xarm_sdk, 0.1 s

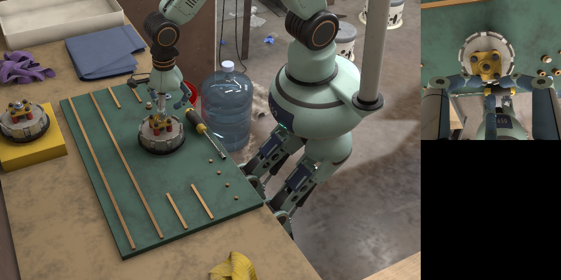R 434 9 120, 0 1 -100, -59 -81 0, 33, tips 0 -25 132, 21 12 132, -21 12 133. Base. Camera 785 989 940, -33 -67 -67, -90 44 0
arm.set_servo_cartesian([434.4, 9.3, 119.6, -179.8, 0.3, -36.1])
arm.set_gripper_position(198)
arm.move_thumb(0.0, -24.9, 132.3)
arm.move_index(20.9, 12.1, 132.5)
arm.move_middle(-21.2, 12.4, 132.7)
base.move(0.0, 0.0, 0.0)

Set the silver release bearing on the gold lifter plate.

arm.set_servo_cartesian([420.7, -27.6, 120.5, -180.3, 0.2, -44.6])
arm.set_gripper_position(201)
arm.move_thumb(0.0, -25.2, 132.4)
arm.move_index(21.2, 12.4, 132.4)
arm.move_middle(-21.6, 12.6, 132.6)
base.move(-0.1, 0.0, 0.0)
